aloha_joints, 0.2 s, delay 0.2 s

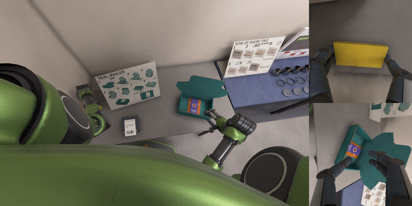R joints 24 -21 129 5 -106 -63, 380 -248 229, 54 45 -71, 54 46 71, 39, tips 0 -29 145, 12 27 147, -12 27 146. L joints 51 13 60 -19 -108 -30, 293 536 15, 0 0 -100, -93 -37 0, 113, tips 0 65 145, 12 -65 146, -12 -66 146. Torso joints 787. Base. Camera 88 15 968, 37 9 -92, 24 -97 0
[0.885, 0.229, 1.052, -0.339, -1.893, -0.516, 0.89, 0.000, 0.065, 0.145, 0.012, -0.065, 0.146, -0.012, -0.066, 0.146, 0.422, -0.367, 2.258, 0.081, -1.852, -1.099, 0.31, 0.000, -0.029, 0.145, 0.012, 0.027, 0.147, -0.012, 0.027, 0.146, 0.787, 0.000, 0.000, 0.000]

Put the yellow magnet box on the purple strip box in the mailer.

[0.885, 0.231, 1.047, -0.339, -1.893, -0.515, 0.76, 0.000, 0.047, 0.148, 0.012, -0.050, 0.149, -0.012, -0.052, 0.149, 0.422, -0.367, 2.259, 0.081, -1.852, -1.099, 0.31, 0.000, -0.029, 0.145, 0.012, 0.028, 0.147, -0.012, 0.027, 0.146, 0.787, 0.000, 0.000, 0.000]
